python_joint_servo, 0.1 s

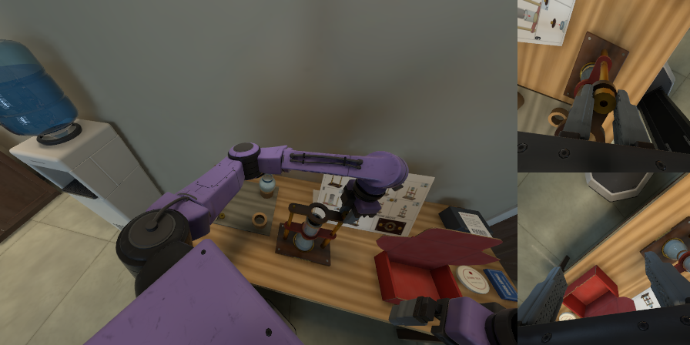R joints 151 57 62 142 -20 -100 105, 281 -160 414, 0 0 -100, 0 100 0, 94. L joints 78 22 106 93 -55 -128 -111, 491 30 301, 0 1 -100, -72 -69 -1, 27. Torso joints 819. Base. Head 43 48. Camera 109 53 793, 49 46 -74, 68 -73 0
right.servo_j([2.635, 0.997, 1.079, 2.482, -0.356, -1.746, 1.839])
right.gripper.move(0.094)
left.servo_j([1.364, 0.376, 1.853, 1.629, -0.958, -2.240, -1.938])
left.gripper.move(0.027)
torso.move(0.819)
base.move(0.000, 0.000, 0.000)
head.move(0.751, 0.836)

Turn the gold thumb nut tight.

right.servo_j([2.638, 0.995, 1.081, 2.482, -0.352, -1.747, 1.841])
left.servo_j([1.267, 0.348, 1.964, 1.632, -0.957, -2.374, -2.513])
left.gripper.move(0.022)
